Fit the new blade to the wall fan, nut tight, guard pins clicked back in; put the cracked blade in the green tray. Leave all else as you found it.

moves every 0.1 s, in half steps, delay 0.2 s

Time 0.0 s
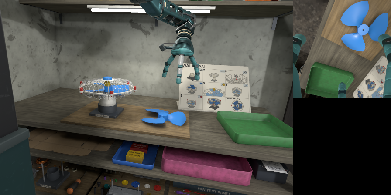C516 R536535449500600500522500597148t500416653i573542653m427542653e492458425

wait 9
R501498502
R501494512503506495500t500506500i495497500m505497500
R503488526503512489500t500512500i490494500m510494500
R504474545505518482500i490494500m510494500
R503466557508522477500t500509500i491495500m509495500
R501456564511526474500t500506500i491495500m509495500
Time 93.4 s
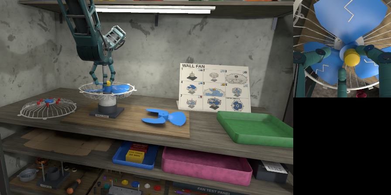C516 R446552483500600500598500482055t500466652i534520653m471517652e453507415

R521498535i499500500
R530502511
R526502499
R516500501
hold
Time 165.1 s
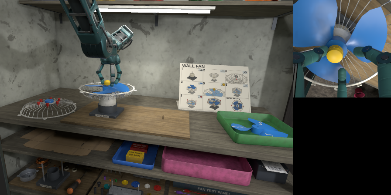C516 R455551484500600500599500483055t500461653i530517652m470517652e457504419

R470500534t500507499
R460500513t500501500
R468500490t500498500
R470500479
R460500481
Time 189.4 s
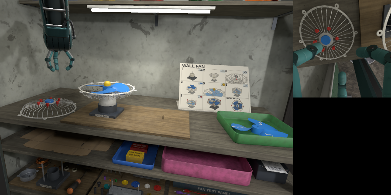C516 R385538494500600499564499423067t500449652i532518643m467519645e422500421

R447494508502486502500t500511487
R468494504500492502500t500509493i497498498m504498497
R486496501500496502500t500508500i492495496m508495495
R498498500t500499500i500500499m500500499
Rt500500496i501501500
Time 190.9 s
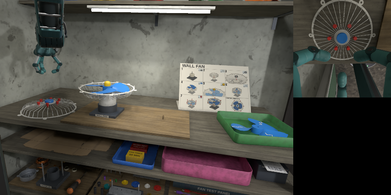C516 R369547496500600500574500432048t500467637i528516636m473516636e413498426

R502540500e500542500
R502538500e500542500
R500540500e500542500
R500542500e498542500
R500542500e498542500
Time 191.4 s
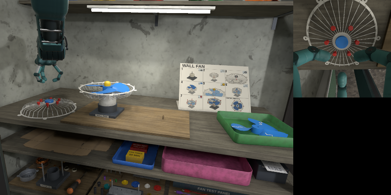C516 R369558496500600500574500432048t500467637i528516636m473516636e413510426

R500540500e500542500
R500540500e500542500
R500542500e500542500
R500538500e498542500
R500526498e498538500
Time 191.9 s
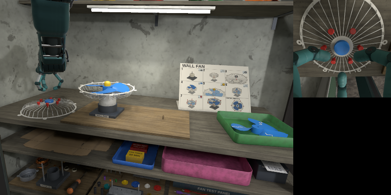C516 R369569496500600500574500432048t500467637i528516636m473516636e413521426

R500510500e498522500
hold
hold
hold
hold
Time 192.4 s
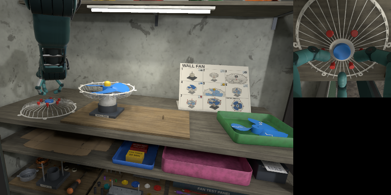C516 R369574496500600500574500432048t500467637i528516636m473516636e413528427

R500504498
R500504498500500498500
R500504498
hold
hold
hold
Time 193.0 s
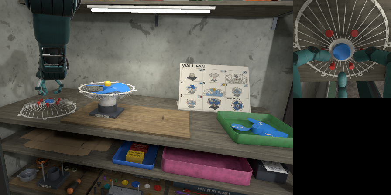C516 R369574496500600500574500432048t500467637i528516636m473516636e412528426

R500520500
R500540500
R500546500
R500540500
R500528500
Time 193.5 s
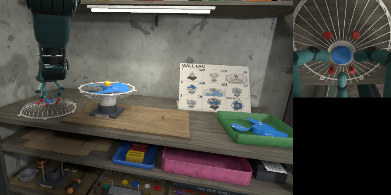C516 R369580496501600500574499432048t500467637i528516636m473516636e412528426

R500518500
R500508500
hold
hold
Rt500503500i498499500m502499500
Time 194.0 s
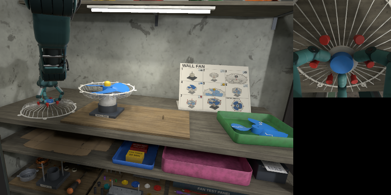C516 R369585496501600500574499432048t500467636i528516636m473516636e413529426

Rt500505500i496498500m504498500
hold
Rt500504500i496498500m504498500
Rt500501500i496498500m499500500
Rt500503498i497498498m504498498
Rt500508496i490494494m510494494
Rt500513493i485491490m517490490
Rt500513493i484491489m517490489
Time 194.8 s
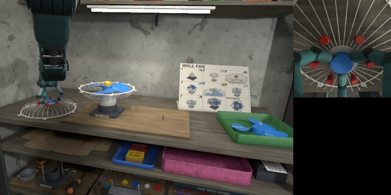C516 R369585496500600500574500432041t500471637i524514637m475515636e413529426

Rt500511495i487492492m515491492
Rt500509496i490494494m511493494
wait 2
R500492500
R500484500
R500474500
R500470500
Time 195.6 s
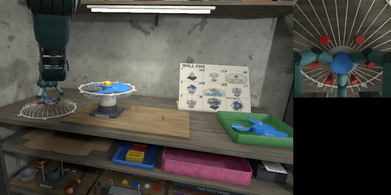C516 R369585496500600500574500432038t500472636i523513636m476514636e413529425

R500474500t500510495i489494494m512493493
R500482500t500511494i487493492m514492492
Rt500512493i486492491m515491490
R500496500t500513493i485491491m516490490
Rm516490490
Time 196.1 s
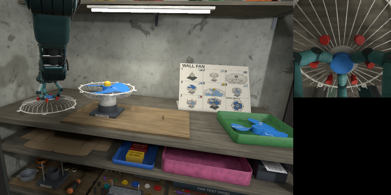C516 R369580496500600500574500432038t500472636i523513636m476514636e413529426

Ri485491490m516490490
hold
R500492498e502494500
R500480500e502482498
R500466500e502468500
R502454500e502462500
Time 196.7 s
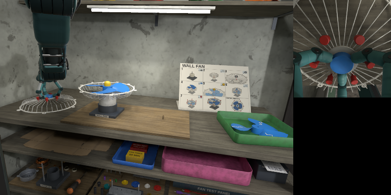C516 R369578496500600500574500432038t500472636i523513635m476514636e412528426

R502446498e500460500
R500452500e500460500
R500460500e500462500
R500464500e502464500
R500464498e502464498
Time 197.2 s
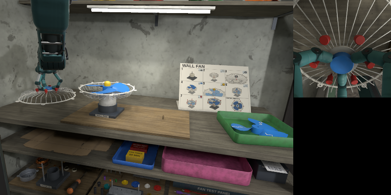C516 R369567496500600500574500432038t500472636i523513635m476514636e412519426

R500460498e502462500
R500460498e502462500
R500458500e502462500
R502462500e502462500
R502462500e502462500
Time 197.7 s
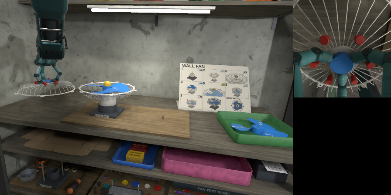C516 R369557496500600500574500432038t500472636i523513635m476514636e412509426

R500462500e502462500
R500460500e500462500
R500462500e502462500
R500462498e502462498
R500468498e502462498
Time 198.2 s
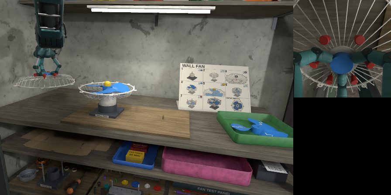C516 R369547496500600500574500432038t500472636i523513635m476514636e412499426

R500478500e502468498
R502490500e502484500
hold
Rt500513492i485491491m516489490
Rm516489490
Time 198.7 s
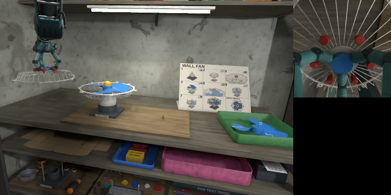C516 R369542496500600500574500432038t500472636i523513635m476514636e412490426

Rm516489490
R506496499m516489490
R524494496500500502500m516489490
R546490494m516489490
R571488489m515489490
R589484488m515489490
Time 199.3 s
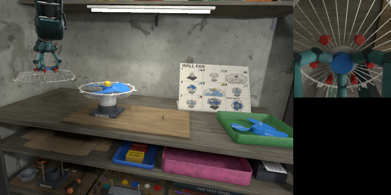C516 R371541496500600500574500432038t500472636i523513635m476514636e414492425

R601484486m515489490
R603482485m515489490
R605484485m515489490
R605486487500502500500m515489490
R605492487m515489490
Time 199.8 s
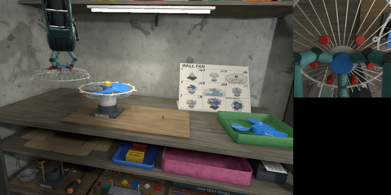C516 R394538493499600500574501432038t500473636i523513636m476514636e426502421

R605498485m515489490
R603500485m515489490
R597502486m515489490
R585506488498498498500m515489490
R577512490m515489490
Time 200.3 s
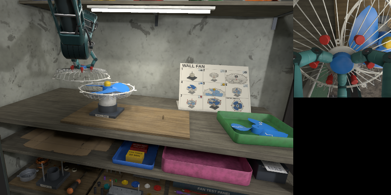C516 R421536489499600501573501432038t500473636i523513636m476514636e440507417

R574514491500498500500m515489490
R571518489500498500500m515489490
R565518490m515489490
R557514492m515489490
R540508495500498500500m515489490
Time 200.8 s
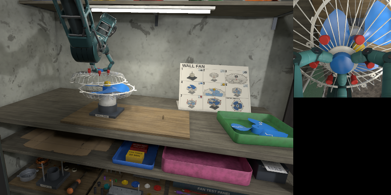C516 R440539486499600500574501433038t500473636i523513636m476514636e449509414

R522504496m515489490
R508502499m515489490
R504500499m515489490
Rm515489490
Rm515489490
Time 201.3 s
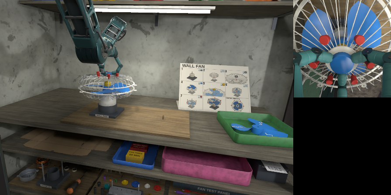C516 R451542485499600500575501434038t500473636i523513636m476514636e453509413

Rm515489490
Rm515489490
R500502500m515489490
R498512500m515489490
R498522498500500498500m515489490
R498522498m515489490
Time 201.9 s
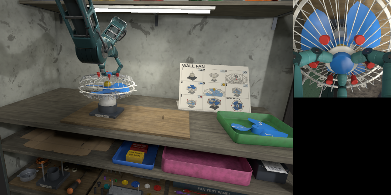C516 R452543485499600500575501434038t500473636i523513636m476514636e453509413

R498518500m515489490
R500514500m515489490
R500510498m515489490
Rm515489490
Rm515489490
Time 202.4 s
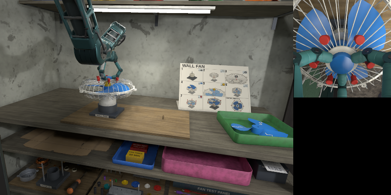C516 R451548485500600500575500434038t500473636i523513636m476514636e453510411

Rm515488490
Rm515488490
R500500500t500509495i490494494m510492494
R500498500t500502499i497498499m503498499
Rt500499500i501500500m499500500
R500496500t500498500i501501500
R500496500t500498500i502501500m499501500
Rt500498500m498501500
Rt500496502i505503503m496503504
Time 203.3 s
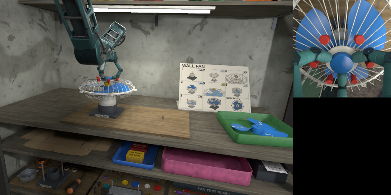C516 R451548485500600500575500434042t500470636i525514636m474515636e453510411

hold
Rm497501502
hold
hold
R500490500
R500476500
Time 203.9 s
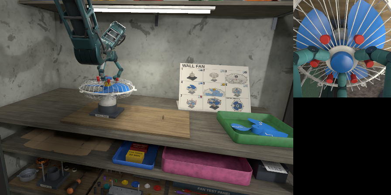C516 R451547485500600500575500434051t500466638i529517639m471517639e453510411

R500462500
R500458500
R500466500
R500478500
R500490500
